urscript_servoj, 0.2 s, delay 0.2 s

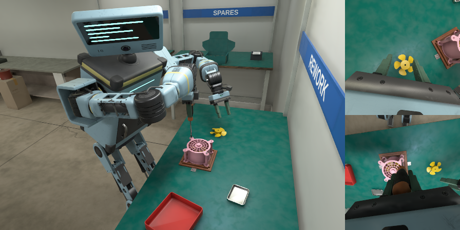R joints 118 -3 -85 99 -85 94 -98, 344 104 226, 4 1 -100, -35 94 0, 31. L joints 60 86 -49 132 -110 57 21, 419 338 124, 43 -23 -87, -46 -89 0, 55. Torso joints 450. Base. Camera 853 -707 751, -53 69 -49, 81 58 -6
servoj([2.0669, -0.0582, -1.4756, 1.7333, -1.4793, 1.6340, -1.7035]) # right
rq_move(184) # right
servoj([1.0386, 1.4961, -0.8521, 2.3026, -1.9166, 0.9925, 0.3693]) # left
rq_move(128) # left
set_torso([0.450])
set_base([0.000, 0.000, 0.0000])

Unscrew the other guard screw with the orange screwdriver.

servoj([2.0301, -0.0540, -1.4629, 1.7296, -1.4930, 1.6386, -2.3452]) # right
rq_move(255) # right
servoj([1.0399, 1.4960, -0.8512, 2.3009, -1.9142, 0.9930, 0.3672]) # left
set_base([0.000, 0.000, -0.0002])
